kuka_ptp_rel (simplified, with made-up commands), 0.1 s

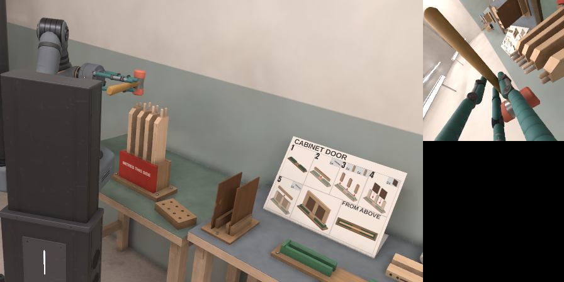R joints -71 56 32 112 -119 132 4, 399 -58 1148, -16 -99 2, -8 -1 -100, 32. Torso joints 707. Base. Camera -1057 -493 1503, 94 7 -34, 12 -99 12

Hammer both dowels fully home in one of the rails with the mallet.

PTP_REL {A1 1.50, A2 -2.16, A3 -0.86, A4 -3.13, A5 -3.17, A6 3.67, A7 -6.49}
GRIP(1.3)
